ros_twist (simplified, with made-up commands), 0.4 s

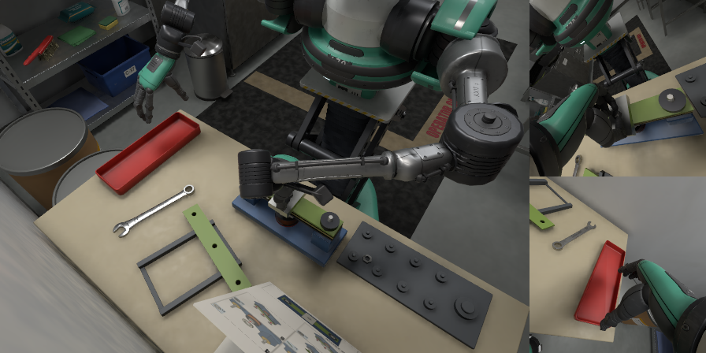R 404 -341 956, 0 2 -100, 98 -19 -1, 96, tips 15 -12 123, 21 106 124, 4 106 125, -13 107 122, -28 104 102. L 444 75 952, 0 2 -100, 97 24 0, 6, tips 17 -31 107, 18 -61 108, 6 -43 74, -10 -40 66, -21 -39 60. Base. Camera 772 282 1542, -46 -38 -80, -60 80 -3

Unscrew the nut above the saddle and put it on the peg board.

right_twist: {linear: {x: 0.000, y: 0.000, z: 0.000}, angular: {x: 0.00, y: 0.00, z: 0.00}}
right_gripper: {position: 0.096}
right_thumb: {thumb_x: 0.000, thumb_y: 0.000, thumb_z: 0.000}
right_index: {index_x: 0.000, index_y: 0.000, index_z: 0.000}
right_middle: {middle_x: 0.000, middle_y: 0.000, middle_z: 0.000}
right_ring: {ring_x: 0.000, ring_y: 0.000, ring_z: 0.000}
right_little: {little_x: 0.000, little_y: 0.000, little_z: 0.000}
left_twist: {linear: {x: 0.002, y: 0.002, z: 0.000}, angular: {x: -0.01, y: -0.01, z: 1.00}}
left_gripper: {position: 0.000}
left_thumb: {thumb_x: 0.002, thumb_y: -0.013, thumb_z: -0.009}
left_index: {index_x: 0.005, index_y: 0.016, index_z: -0.009}
left_middle: {middle_x: 0.000, middle_y: 0.000, middle_z: -0.005}
left_ring: {ring_x: 0.000, ring_y: -0.003, ring_z: -0.005}
left_little: {little_x: 0.000, little_y: -0.003, little_z: -0.005}
cmd_vel: {linear: {x: 0.000, y: 0.000}, angular: {z: 0.000}}
